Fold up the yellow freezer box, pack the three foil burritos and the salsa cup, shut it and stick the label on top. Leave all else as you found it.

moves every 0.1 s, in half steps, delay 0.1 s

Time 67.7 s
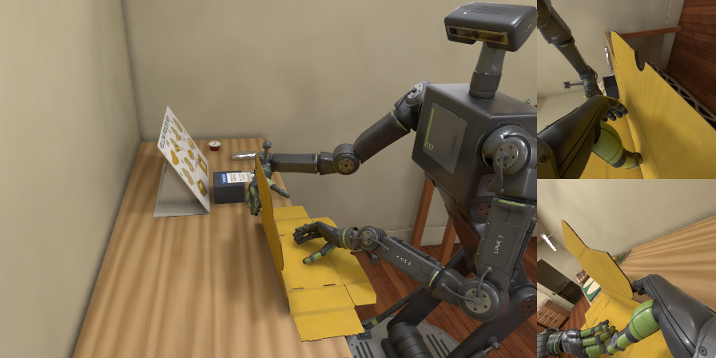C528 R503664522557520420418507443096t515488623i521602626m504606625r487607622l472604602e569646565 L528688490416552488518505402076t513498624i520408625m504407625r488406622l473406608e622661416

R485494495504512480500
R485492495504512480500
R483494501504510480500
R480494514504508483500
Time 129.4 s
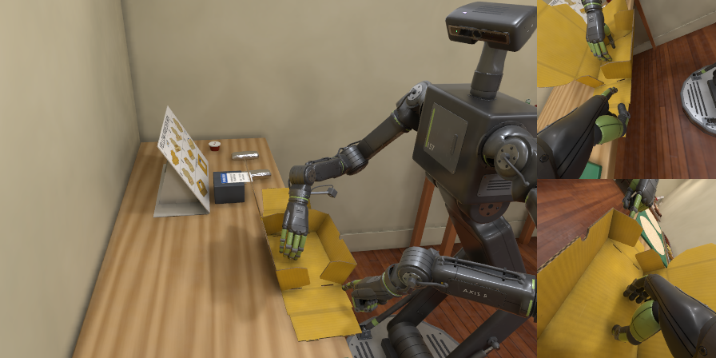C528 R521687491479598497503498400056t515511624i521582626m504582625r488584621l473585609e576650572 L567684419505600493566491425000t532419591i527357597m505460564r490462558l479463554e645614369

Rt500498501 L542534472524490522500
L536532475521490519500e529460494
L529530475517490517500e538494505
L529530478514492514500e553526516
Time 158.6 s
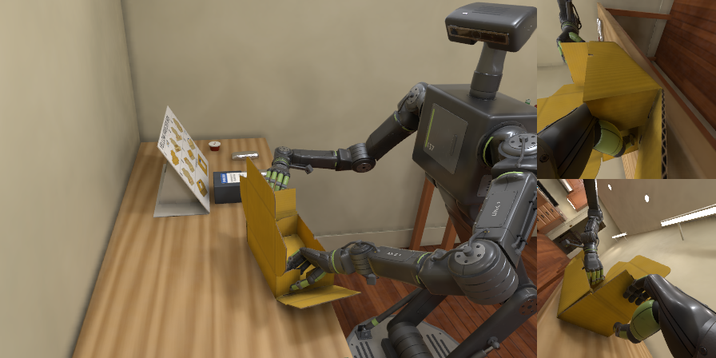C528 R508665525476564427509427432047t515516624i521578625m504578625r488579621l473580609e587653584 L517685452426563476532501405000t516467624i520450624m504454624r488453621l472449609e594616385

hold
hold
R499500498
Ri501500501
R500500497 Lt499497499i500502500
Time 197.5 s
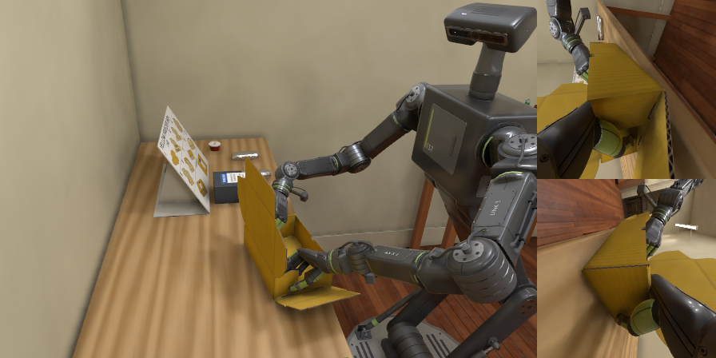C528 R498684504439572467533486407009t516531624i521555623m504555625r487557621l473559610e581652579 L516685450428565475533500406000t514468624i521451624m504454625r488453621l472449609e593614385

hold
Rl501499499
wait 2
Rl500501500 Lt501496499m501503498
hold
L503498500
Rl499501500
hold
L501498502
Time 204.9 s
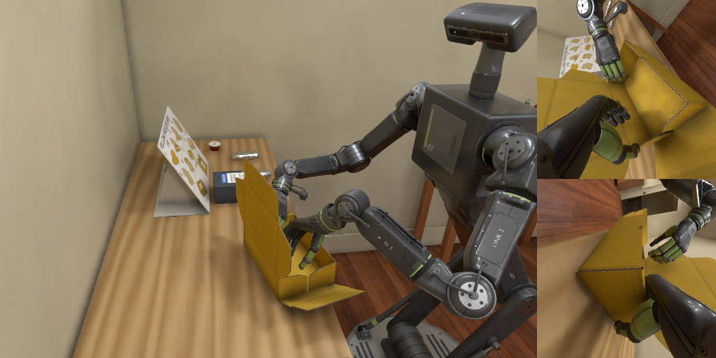C528 R498682504439571466534485407039t515519624i521573625m504573625r488573622l473576609e581652579 L520665452460586469545490412047t515484624i521423625m504423625r488422621l472419609e603646402

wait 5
R504496499
hold
hold
hold
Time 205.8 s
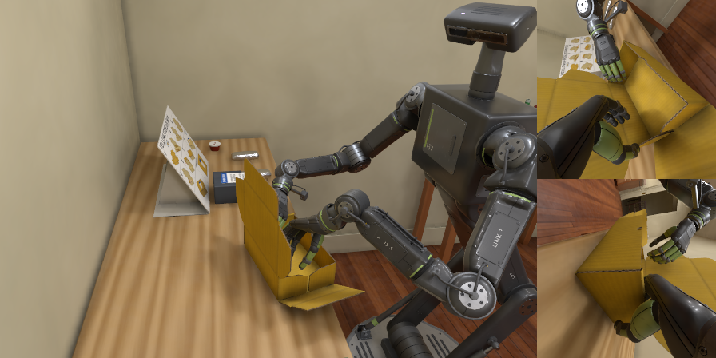C528 R498682503439571466534485407040t515519624i521574626m503574625r487575622l473577609e581652579 L520665452460586469545490412047t515484624i521423625m504423625r488422621l472419609e603646402

R511482504511498491500t500492500i500509500m501509500r500509500l500506500 L525484476513496494500
R521464506523496481500e464466520 L546468453525490486500
R524454506526494478500t500493500l500505500 L556464442531488484500
R521456506525494476500m500502500l500504500 L556466442531488484500
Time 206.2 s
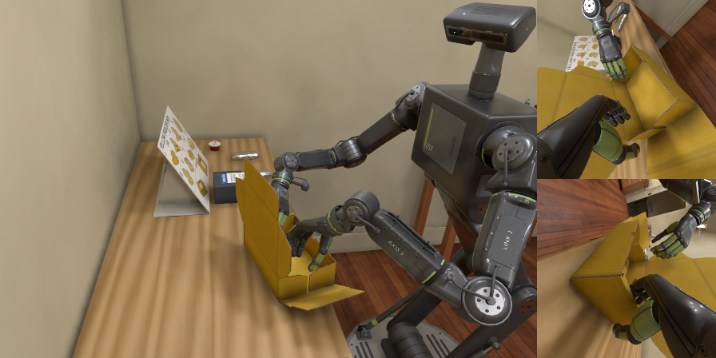C528 R501678505446580473535492407054t515513624i521581626m504582625r487583622l473582609e577648582 L526661446466592478549498413047t515484624i521423625m504423625r488422621l472419609e608645397

R514450504522496473500 L555470441530488485500
R510446502519498473500 L553476439528488487500
R509448495515500471500 L551488433530486493500e585486464
R508454485511502473500 L550504426531486497500e601490474
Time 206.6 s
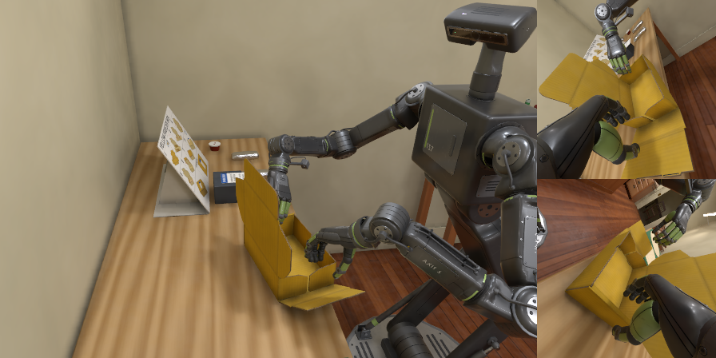C528 R504666506466593487536500407057t515511624i521582626m504583625r487584622l473585609e565637579 L540655432477597501558514420047t515484624i521423625m504423625r488422621l472419609e627640384

R511468470506506479500 L551518418531486503500e609494486
R512484458504508486500 L548524415531486505500e603502501
R514500449505510490500 L548528412531484505500e592510516
R513514444502510493500 L545528417528484505500e573516527
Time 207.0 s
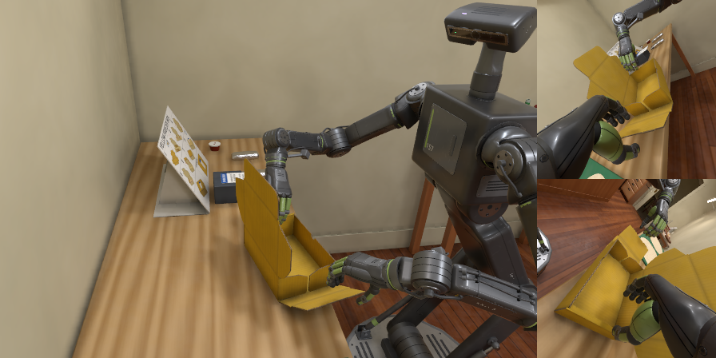C528 R507662499477597492532500405057t515511624i521582626m504583625r487584622l473585609e561635573 L549659416473594520565533431047t515484624i521423625m504423625r488422621l472419609e645639383

R511534448500508494500 L528516450517490504500
R509554455 L511506485
R506566466500502500500
R503570476
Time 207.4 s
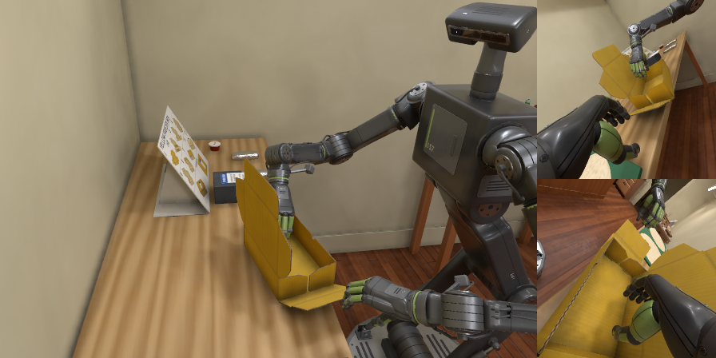C528 R509674487480598495527500404057t515511624i521583626m504583625r487584622l473585609e561638563 L554663407469591528567541439047t515484624i521423625m504423625r488422621l472419609e656642387

R503562485 L501496504
R504554492
R502544499
R501538502
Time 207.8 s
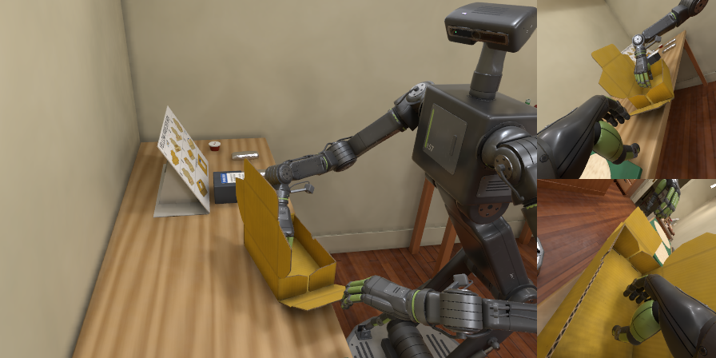C528 R509685484480598495527500404057t515511624i521583626m504583625r487584622l473585609e563641560 L554662407470591528567541439047t515484624i521423625m504423625r488422621l472419609e656642387

R501522502
hold
Ri500503500
hold
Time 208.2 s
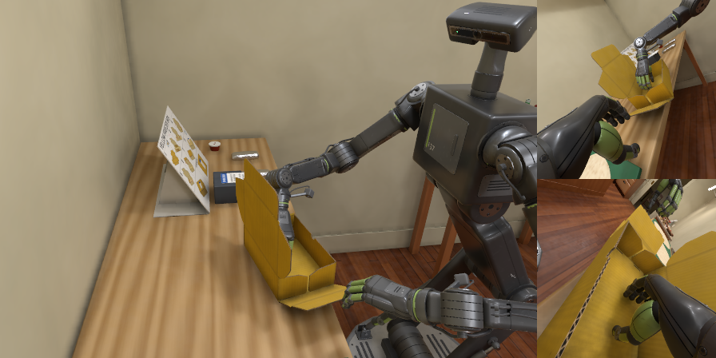C528 R509687483480598493527499404056t515511624i521581625m504583625r487584622l473585609e564642559 L554662408470591528567541439047t515484624i521423625m504423625r488422621l472419609e656642387

hold
Ri500504501
L497498503
Ri500505501
L497500503
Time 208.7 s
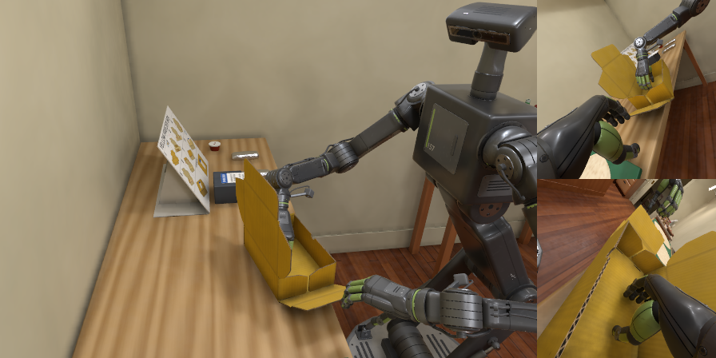C528 R509687483480598493527499404056t515511624i521581625m504583625r487584622l473585609e564642559 L554662408470591528567541439047t515484624i521423625m504423625r488422621l472419609e655642387

hold
Ri500506501
Rt501500501
L500520506
Ri501507501 L499562508503500503500
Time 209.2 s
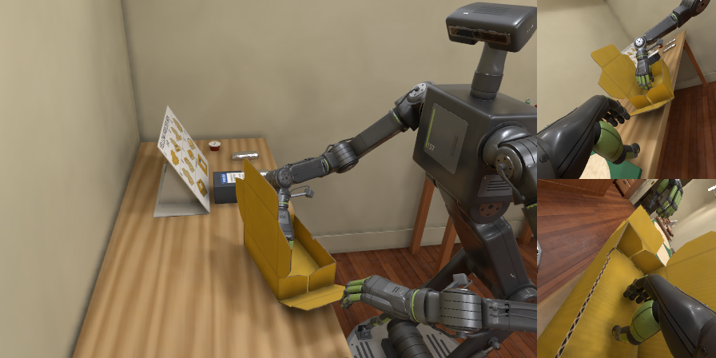C528 R509687484480598493527498404056t515511625i521581626m504583625r487584622l473585609e564642559 L554663408469591528567541439047t515484624i521423625m504423625r488422621l472419609e655643388

L496584511
Ri501508500 L496580514503500503500
L491562518500502503500
L487538522498504504500
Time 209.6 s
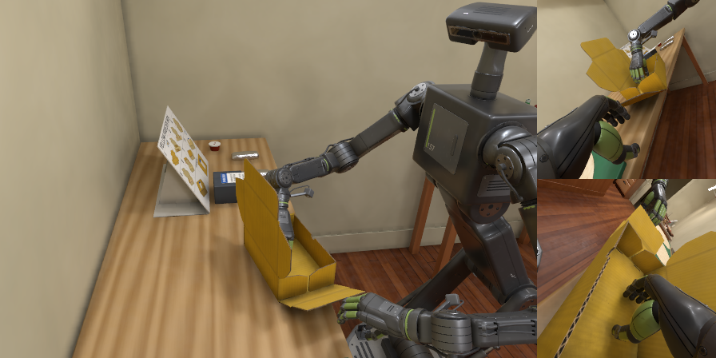C528 R509687484480598493527498404056t515511625i521581626m504583625r487584622l473585609e564642559 L553678410468590530566544439047t515484624i521423625m504423625r488422621l472419609e655649394

Rt500498500i500508500 L479514528498506507500
Rt500498499i500508500 L472494535499510511500
Ri500509500 L467476538503512516500
Rt500498499 L464462541508512519500
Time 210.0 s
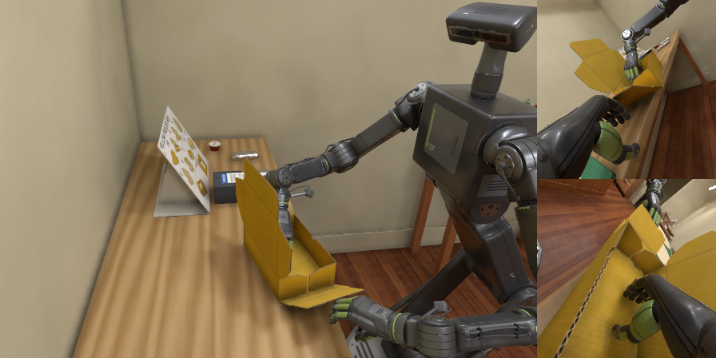C528 R509687484480598493527499404057t515511625i521582626m504583625r487584622l473585609e564642559 L548682417463587532559548435047t515484624i521423625m504423625r488422621l472419609e650653398

L464454544514512522500
Rt500501500 L464452544518512524500
Ri500509500 L462456545519510526500
L462462548515508524500
